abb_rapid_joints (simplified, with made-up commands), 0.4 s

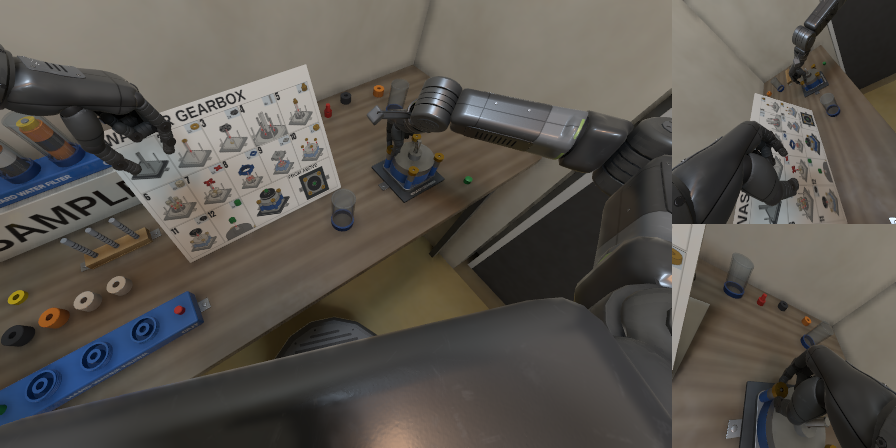R joints 75 56 -84 104 46 -65 63, 531 -263 89, 0 0 -100, 100 -9 0, 8, tips 12 31 124, 16 63 125, 7 44 66, -10 40 58, -21 40 53. L joints 105 67 -80 122 104 -69 4, 379 188 302, 0 0 -100, -59 81 0, 21, tips 15 -21 125, 15 -72 126, 6 -43 74, -10 -40 66, -21 -39 60. Torso joints 312. Base. Head -12 59. Camera 71 -14 566, 48 -11 -87, -21 -98 1
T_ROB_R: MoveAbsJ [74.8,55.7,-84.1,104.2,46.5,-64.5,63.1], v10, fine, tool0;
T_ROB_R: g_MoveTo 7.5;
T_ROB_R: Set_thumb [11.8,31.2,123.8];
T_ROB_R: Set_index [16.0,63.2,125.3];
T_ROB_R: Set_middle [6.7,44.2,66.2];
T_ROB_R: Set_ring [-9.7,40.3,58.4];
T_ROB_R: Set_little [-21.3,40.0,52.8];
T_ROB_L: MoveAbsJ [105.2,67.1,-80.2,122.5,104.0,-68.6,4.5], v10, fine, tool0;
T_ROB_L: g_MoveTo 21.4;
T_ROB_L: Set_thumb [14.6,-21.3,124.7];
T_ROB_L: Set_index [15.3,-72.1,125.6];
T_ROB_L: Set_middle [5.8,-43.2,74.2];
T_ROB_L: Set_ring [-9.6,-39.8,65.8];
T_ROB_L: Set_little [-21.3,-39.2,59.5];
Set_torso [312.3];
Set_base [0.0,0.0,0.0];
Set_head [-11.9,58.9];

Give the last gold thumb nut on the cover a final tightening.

T_ROB_R: MoveAbsJ [74.9,55.7,-84.1,104.2,46.6,-64.6,62.9], v10, fine, tool0;
T_ROB_R: g_MoveTo 12.0;
T_ROB_R: Set_thumb [11.4,28.5,124.0];
T_ROB_R: Set_index [16.1,66.2,125.8];
T_ROB_R: Set_middle [6.7,44.2,67.8];
T_ROB_R: Set_ring [-9.7,39.5,60.0];
T_ROB_R: Set_little [-21.4,39.2,53.6];
T_ROB_L: Set_thumb [14.7,-21.1,124.7];
T_ROB_L: Set_index [15.2,-71.9,125.5];
T_ROB_L: Set_middle [5.7,-43.3,74.4];
T_ROB_L: Set_little [-21.1,-39.2,60.1];
Set_base [0.0,-0.1,0.0];
